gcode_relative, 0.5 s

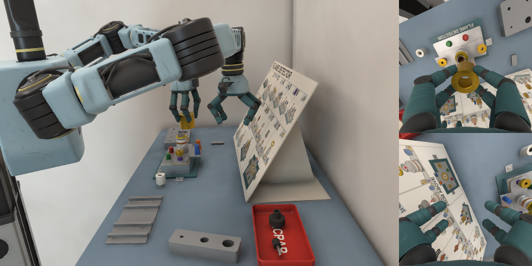R 527 -117 167, 0 0 -100, -64 77 0, 61, tips 19 -38 120, 19 38 120, -19 38 120, -19 -39 120. L 444 35 168, 1 1 -100, 77 64 1, 26, tips 19 21 130, 19 -22 131, -19 -22 130, -19 21 130. Base. Camera 82 -861 423, 39 87 -31, 90 -43 -8

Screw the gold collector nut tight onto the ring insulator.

T1 G91 G1 X0.0 Y0.0 Z0.0 A0.0 B0.0 C0.0 S60.8
T2 G91 G1 X-1.6 Y-2.0 Z-1.0 A0.0 B0.0 C0.0 S11.7
T2 M100 (thumb) 0.0 0.5 1.7
T2 M100 (index) 1.0 0.1 0.0
T2 M100 (ring) 1.0 0.5 -0.1
